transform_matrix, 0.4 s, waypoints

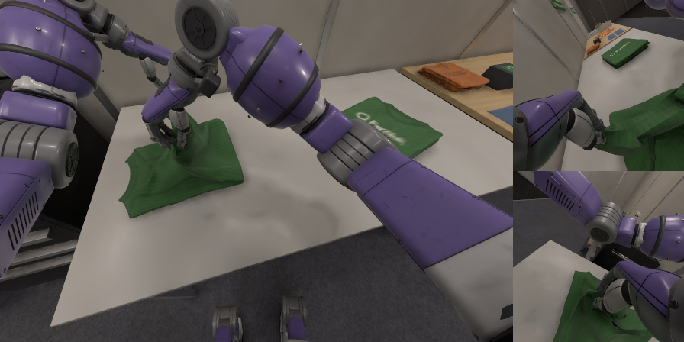R 440 166 987, 0 0 -100, -9 100 0, 1, tips 15 49 122, 20 66 124, 4 64 125, -13 62 122. L 640 242 995, 0 0 -100, -50 87 0, 0, tips 15 -35 125, 22 -50 125, 7 -50 127, -13 -47 122. Base. Head 0 54. Camera 174 0 1253, 59 0 -81, 0 -100 0
right matrix: -0.996 -0.086 -0.004 0.440 -0.086 0.996 0.000 0.166 0.004 0.001 -1.000 0.987; gripper: 0.001; thumb: 0.015 0.049 0.122; index: 0.020 0.066 0.124; middle: 0.004 0.064 0.125; ring: -0.013 0.062 0.122
left matrix: -0.865 -0.502 0.003 0.640 -0.502 0.865 0.002 0.242 -0.003 0.000 -1.000 0.995; gripper: 0.000; thumb: 0.015 -0.035 0.125; index: 0.022 -0.050 0.125; middle: 0.007 -0.050 0.127; ring: -0.013 -0.047 0.122
base: 0.000 0.000 0.000
head: 0.001 0.943

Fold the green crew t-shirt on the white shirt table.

right matrix: -0.996 -0.086 -0.005 0.440 -0.086 0.996 0.000 0.165 0.005 0.001 -1.000 0.987; gripper: 0.000; thumb: 0.019 0.075 0.108; index: 0.020 0.050 0.119; middle: 0.004 0.055 0.121
left matrix: -0.865 -0.501 0.003 0.640 -0.501 0.865 0.002 0.242 -0.004 0.001 -1.000 0.995; thumb: 0.019 -0.072 0.107; index: 0.019 -0.030 0.115; middle: 0.005 -0.037 0.120; ring: -0.013 -0.048 0.122
base: -0.017 0.040 -0.002
